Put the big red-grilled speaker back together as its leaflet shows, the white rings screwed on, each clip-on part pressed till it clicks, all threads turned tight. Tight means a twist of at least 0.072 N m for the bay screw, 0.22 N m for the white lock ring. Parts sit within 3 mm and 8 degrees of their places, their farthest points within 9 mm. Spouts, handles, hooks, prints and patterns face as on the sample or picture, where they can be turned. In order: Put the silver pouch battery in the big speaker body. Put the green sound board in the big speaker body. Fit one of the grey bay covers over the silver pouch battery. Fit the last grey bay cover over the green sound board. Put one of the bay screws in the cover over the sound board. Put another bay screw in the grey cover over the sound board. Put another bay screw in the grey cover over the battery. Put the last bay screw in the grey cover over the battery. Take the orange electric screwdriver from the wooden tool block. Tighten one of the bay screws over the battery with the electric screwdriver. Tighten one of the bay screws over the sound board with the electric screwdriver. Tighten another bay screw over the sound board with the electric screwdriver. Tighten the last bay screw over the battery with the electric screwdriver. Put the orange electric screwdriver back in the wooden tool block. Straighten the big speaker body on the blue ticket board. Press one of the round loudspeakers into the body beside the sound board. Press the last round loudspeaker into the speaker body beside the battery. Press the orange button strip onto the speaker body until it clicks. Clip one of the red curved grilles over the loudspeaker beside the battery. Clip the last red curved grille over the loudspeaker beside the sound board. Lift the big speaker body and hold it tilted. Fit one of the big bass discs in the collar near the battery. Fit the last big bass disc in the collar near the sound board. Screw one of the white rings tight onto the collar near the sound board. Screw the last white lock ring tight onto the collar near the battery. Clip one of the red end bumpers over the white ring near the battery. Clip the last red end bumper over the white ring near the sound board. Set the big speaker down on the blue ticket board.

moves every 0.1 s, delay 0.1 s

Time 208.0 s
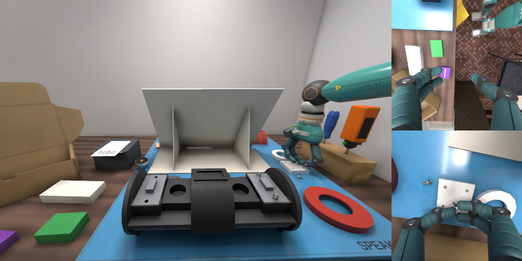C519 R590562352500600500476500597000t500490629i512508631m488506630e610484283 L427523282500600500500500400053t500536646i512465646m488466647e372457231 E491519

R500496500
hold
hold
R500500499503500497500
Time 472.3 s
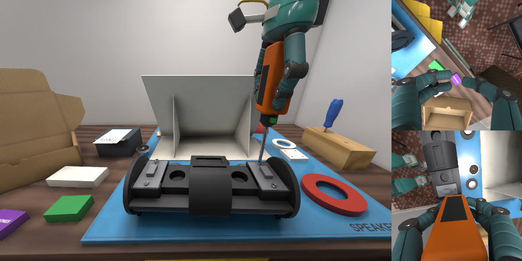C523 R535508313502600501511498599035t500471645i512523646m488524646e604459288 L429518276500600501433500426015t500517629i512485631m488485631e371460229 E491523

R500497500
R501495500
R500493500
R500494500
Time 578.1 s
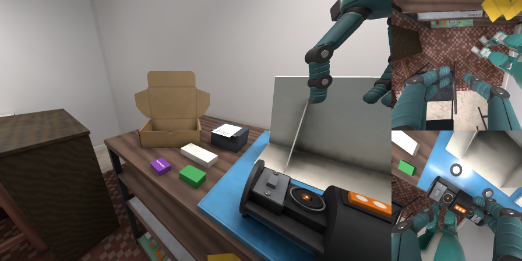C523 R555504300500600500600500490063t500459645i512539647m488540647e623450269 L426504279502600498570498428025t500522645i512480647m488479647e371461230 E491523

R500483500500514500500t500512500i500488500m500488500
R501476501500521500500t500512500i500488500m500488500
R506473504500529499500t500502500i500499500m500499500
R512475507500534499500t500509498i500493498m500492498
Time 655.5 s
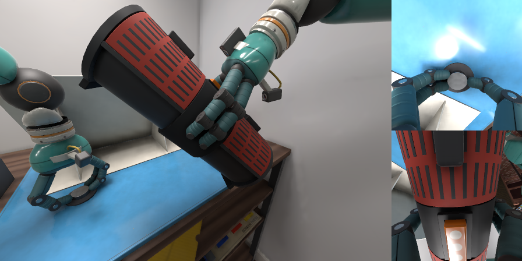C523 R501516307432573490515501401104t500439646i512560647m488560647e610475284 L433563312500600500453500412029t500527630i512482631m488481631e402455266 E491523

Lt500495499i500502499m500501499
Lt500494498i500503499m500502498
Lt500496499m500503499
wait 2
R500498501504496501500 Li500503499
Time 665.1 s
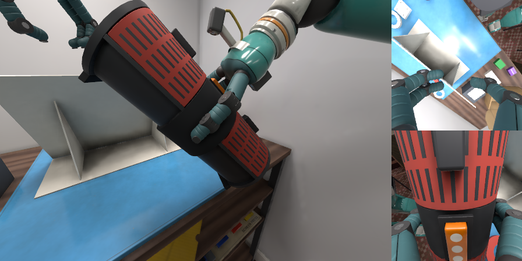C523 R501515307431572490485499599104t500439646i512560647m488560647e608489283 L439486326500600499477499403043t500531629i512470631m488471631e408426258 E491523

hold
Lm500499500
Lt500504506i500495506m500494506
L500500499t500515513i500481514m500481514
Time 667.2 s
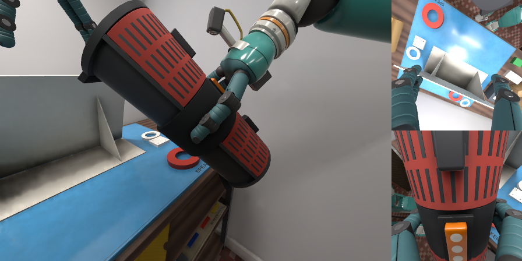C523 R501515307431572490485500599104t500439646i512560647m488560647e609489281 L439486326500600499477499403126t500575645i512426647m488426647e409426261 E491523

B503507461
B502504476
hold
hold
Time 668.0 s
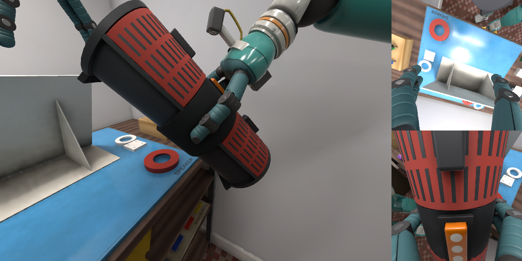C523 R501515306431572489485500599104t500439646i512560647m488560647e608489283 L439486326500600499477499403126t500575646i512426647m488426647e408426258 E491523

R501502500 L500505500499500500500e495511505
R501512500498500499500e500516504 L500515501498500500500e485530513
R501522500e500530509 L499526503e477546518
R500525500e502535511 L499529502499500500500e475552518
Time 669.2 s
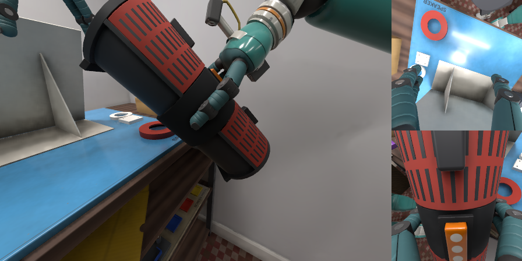C523 R500510309431572489485501599104t500439646i512560647m488560647e608493294 L439481329500600498477498403126t500575646i512426647m488426647e392445276 E491523

R500500500e497513506 L500501499501500501500e501525509
R500496500e498504502 L501498499501500500500e502512504
Re500498500 L500498499
hold
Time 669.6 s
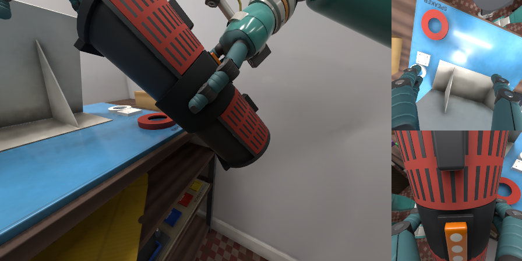C523 R500507310431572490485500599104t500439646i512560647m488560647e607493296 L439477329500600500477500403126t500575646i512426647m488426647e392448278 E491523

hold
L501496500t500497500i500502500m500503500
L501488500500499500500t500489500i500511500m500511500e502488499
Re500497501 L500477499500498500500t500488500i500512500m500512500e504476497
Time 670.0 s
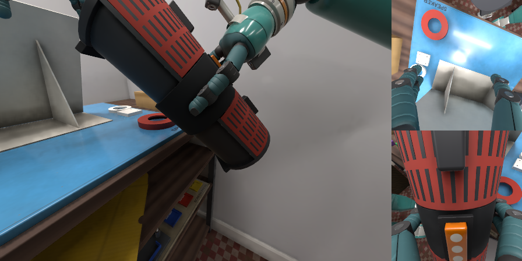C523 R500507310431572489485500599104t500439646i512560647m488560647e607493295 L439475329500600499478499403123t500571646i512430647m488431647e393446278 E491523

L499466499500497500500t500490500i500511500m500511500e506467494
L495457499500496500500t500492500i500510500m500510500e508463492
L487454497500495500500t500494500i500504500m500504500e506461487
L470467492500494500500t500495500i500504500m500504500e494468477
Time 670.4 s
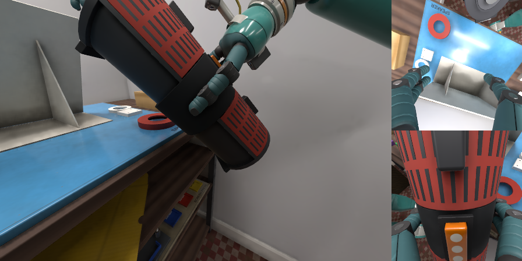C523 R500507310431572489485500599104t500439646i512560647m488560647e607493295 L436457328500600499484499401098t500559646i512443647m488443647e395431274 E491523

L454483488500494500500t500502500i500503500m500503500e482477468
L445494487500495500500t500490501i500513500m500513500e478484465
L445498487500496500500t500499500i500500499m500500499e479490467
L446501486500495501500t500486500i500509500m500509500e480500472
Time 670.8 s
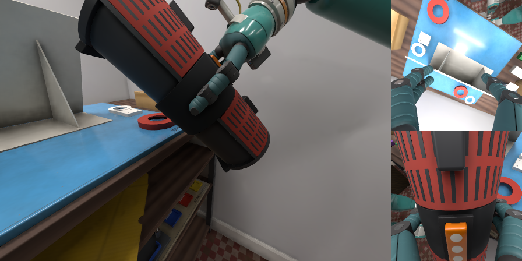C523 R500507309431572489485500599104t500439646i512560647m488560647e607493295 L414453323501600499491499400085t500553647i512451647m488451647e387423260 E491523

L445500486500495501500t500503499i500495500m500495500e481506476
L445500487500495500500e484508480
L445500487500495500500e486507482
L445501486500495501500e488507484
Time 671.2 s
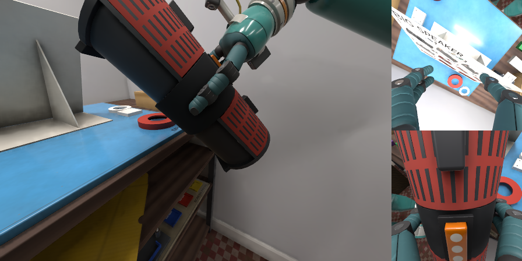C523 R500507310431572489485500599104t500439646i512560647m488560647e607493296 L389453317501600499499499400091t500555646i512447647m488447647e379426250 E491523

L446503487500495501500e490506485
L449514488500495501500e490509486
L453524489500495501500e489512485
L460536490500495500500e488515485
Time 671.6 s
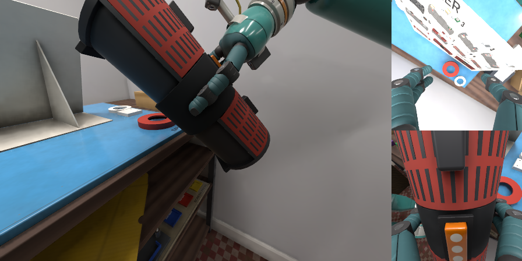C523 R500507310431572489485500599104t500439646i512560647m488560647e607493296 L367459312500600499507499400092t500556646i512446647m488446647e374430244 E491523

L466542491500495500500e488516485
L469546492500495501500e490514486
L469546492500496501500
L469546492500496500500
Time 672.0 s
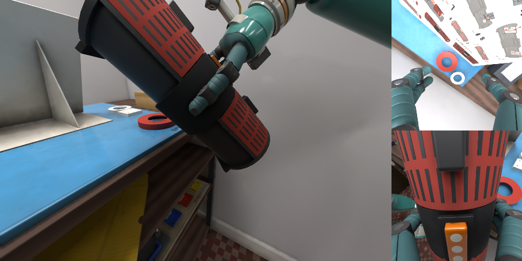C523 R500507310431572489485500599104t500439646i512560647m488560647e607493296 L352478308500600499514499401092t500556646i512446647m488446647e370436238 E491523

L468545492501495500500
L468546492501495500500
L469546492500495500500
L469546492500495500500
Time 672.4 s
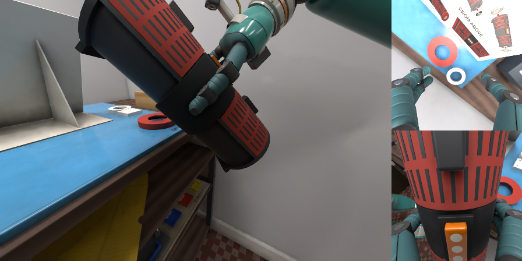C523 R500507310431572489485500599104t500439646i512560647m488560647e607493296 L338499305500600499522499402092t500556646i512446647m488446647e368442237 E491523

L470544492501495500500
L473538493501496500500
L478532494500497501500
L485522497500498501500
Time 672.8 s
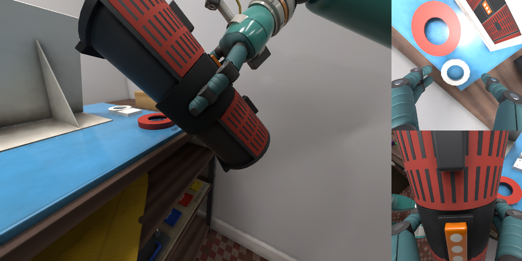C523 R500507310431572489485500599104t500439646i512560647m488560647e607493296 L326516302500600499528499404092t500556646i512446647m488446647e367448241 E491523

L491513498
L496506498500499500500
hold
hold
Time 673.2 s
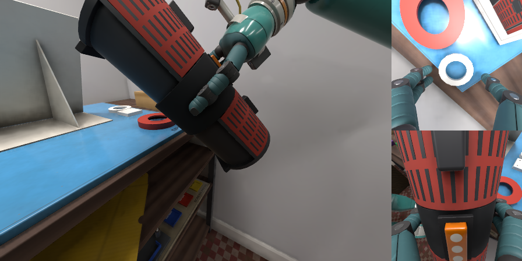C523 R500507310431572489485500599104t500439646i512560647m488560647e607493296 L324520301500600499529499404092t500556646i512446647m488446647e367450242 E491523

hold
hold
hold
L500499500
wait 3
L498504500
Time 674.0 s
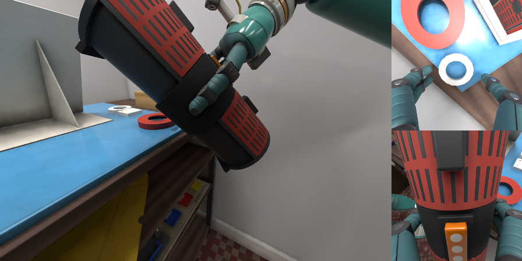C523 R500507310431572489485500599104t500439646i512560647m488560647e607493296 L323519301500600499529499404092t500556646i512446647m488446647e367450242 E491523

L497509500
L498512500
L500513500
L500512500
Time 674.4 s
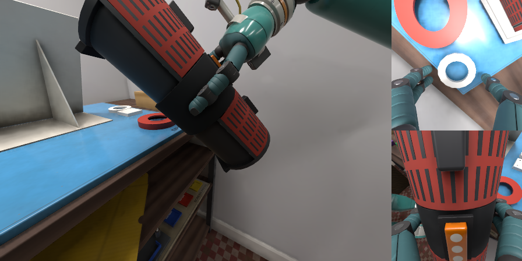C523 R500507310431572489485500599104t500439646i512560647m488560647e607493296 L323524301500600499529499404092t500556646i512446647m488446647e367452243 E491523

L500510500
hold
hold
hold
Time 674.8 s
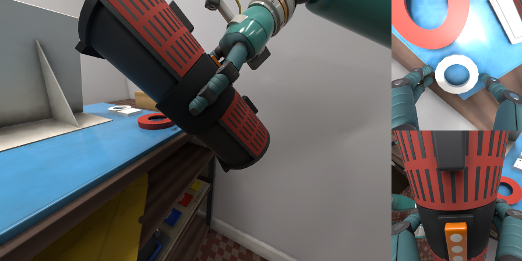C523 R500507310431572489485500599104t500439646i512560647m488560647e607493296 L323527301500600499529499404092t500556646i512446647m488446647e367453244 E491523

Lt500494500i500503500m500503500
L500500500t500493500i500504500m500504500
hold
Lt500498500i500504500m500504500
Li500504500m500504500
Lt500499500i500504500m500504500
Lt500498500i500504500m500504500
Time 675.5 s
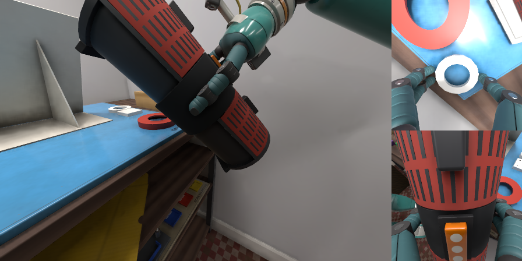C523 R500507310431572489485500599104t500439646i512560647m488560647e607493296 L323527302500600499529499404079t500549646i512453647m488453647e367453244 E491523

Lt500497500i500504500m500504500
Lt500497500i500504500m500505500
Lt500501500i500500499m500500499
Lt500494500i500504500m500504500
Lt500487500i500508500m500508500
Lt500483499i500512500m500512500
Li500512499m500512499
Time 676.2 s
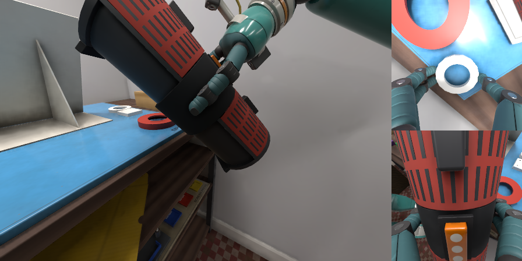C523 R500507310431572489485500599104t500439646i512560647m488560647e607493296 L323527302500600499529499404074t500547646i512455647m488456647e368453244 E491523

Lt500483498i500514499m500514499
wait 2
L500496499
L500491499
L502483499
L505477499
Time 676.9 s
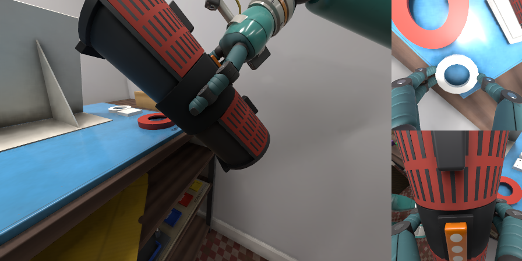C523 R500507310431572489485500599104t500439646i512560647m488560647e607493296 L323524301500600499529499404074t500547646i512455647m488456647e367452243 E491523

L512471498
L518469496e499481482
L518471496
L515477497
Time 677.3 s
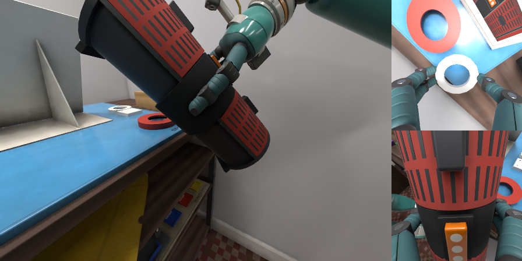C523 R500507310431572489485500599104t500439646i512560647m488560647e607493295 L329512300500600499529500404074t500547646i512455647m488456647e367445236 E491523

L511485498
L506490499
L503495499
hold
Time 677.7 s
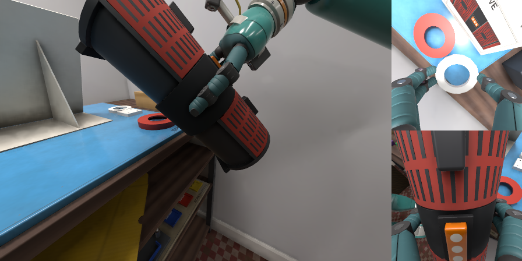C523 R500507310431572489485500599104t500439646i512560647m488560647e607493295 L333506300500600499529499404074t500547646i512455647m488456647e367444233 E491523

hold
hold
R501495500501500500500 L500497500
R501487500e500491499 L500489500501500500500e499497498
R501478500501500500500e499482497 L500479500e499491496
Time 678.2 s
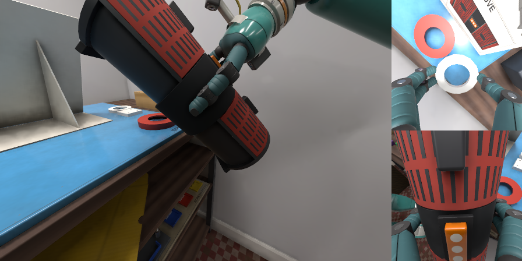C523 R500506310431572490485499599104t500439646i512560647m488560647e607492295 L333505300500600499529499404074t500547646i512455647m488456647e366443233 E491523

R500471500e499474496 L499473499501500501500e499486497
R501469499501500500500e498472496 L499470500501500501500e500485498
R501472500e499473494 L500473500501500500500e501485499
R501475500501500500500e499473493 L500477500e502485500
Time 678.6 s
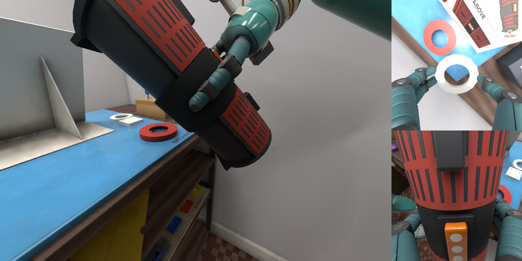C523 R500505308430571491485498599104t500439646i512560647m488560647e607491292 L333503298500600502529502404074t500547646i512455647m488456647e367448230 E491523

R500477499e499474492 L500479499e503487501
R500479499e498475491 L500480499e503489502
R501480500e498476489 L500483500500500501500e505491503
R501484500e498477487 L499486500e508494506
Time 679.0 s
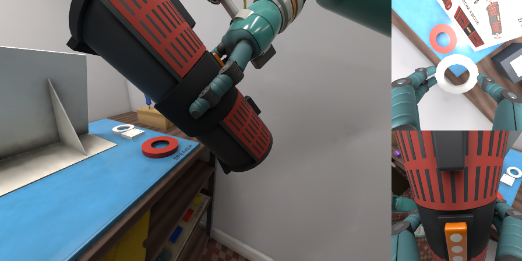C523 R500507307430571491485497599104t500439646i512560647m488560647e606493286 L333506297500600502529502404074t500547646i512455647m488456647e369455230 E491523

R501492499498500499500e497481485 L499494500499500500500e511499511
R501500500e497492491 L500504500498500500500e509507512
R501503500498500499500e499500497 L501508500498500500500
R501503500e500503502
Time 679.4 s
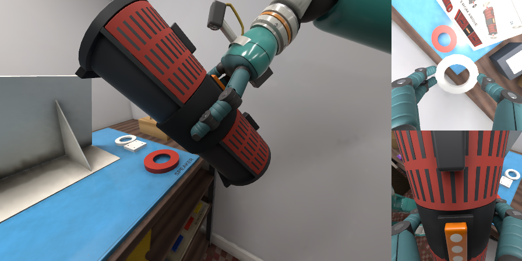C523 R501516307431572490484499599104t500439646i512560647m488560647e605499282 L333515296500600500529500404074t500547646i512455647m488456647e372466234 E491523

Re501497502
hold
L500497500500500500500
L504497500500499499500
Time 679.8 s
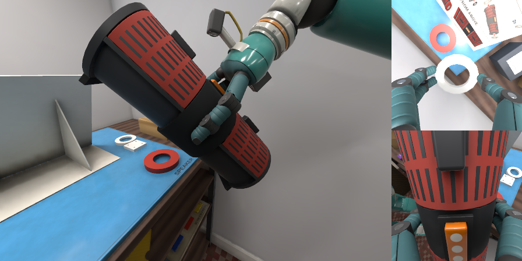C523 R501515307431572489485500599104t500439646i512560647m488560647e605498282 L333514296500600500529500404074t500547646i512455647m488456647e372465234 E491523

L510494500500498498500
L518488500500495497500
L527483500501491495500
L536479500501486493500
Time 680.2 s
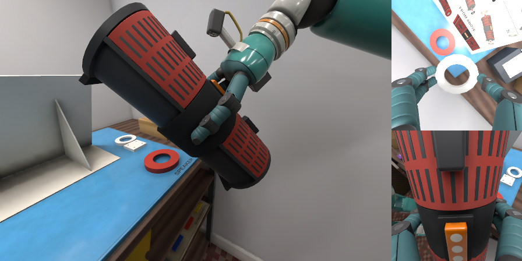C523 R501515307431572489485500599104t500439646i512560647m488560647e605498282 L338512297503600499533498406074t500547646i512455647m488456647e371465232 E491523

L544475500500483492500
L548473500499482491500
L549472501499481491500
L549472501499481490500
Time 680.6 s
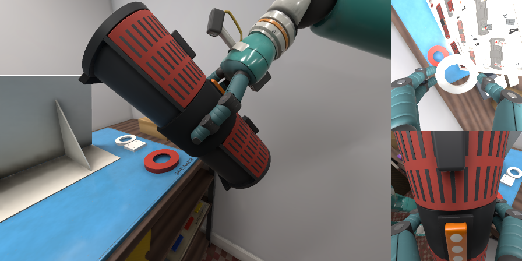C523 R501515307431572489485500599104t500439646i512560647m488560647e605498282 L359500297515599502557493418074t500547646i512455647m488456647e369462226 E491523

L549472501498482490500e500491497
L549472501497482490500
L549473501496481490500
L550473501496481489500
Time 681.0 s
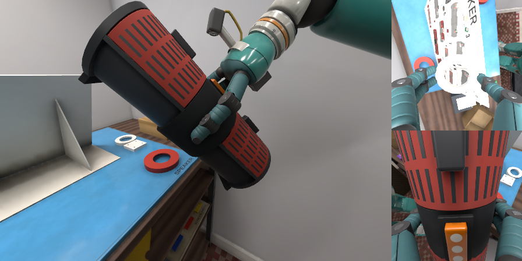C523 R501515306431572489485500599104t500439646i512560647m488560647e605498282 L381487298527596504576481437074t500547646i512455647m488456647e370458226 E491523

L550475501495482489500
L552480501494482489500
L554488501494482490500
L555496500493482490500
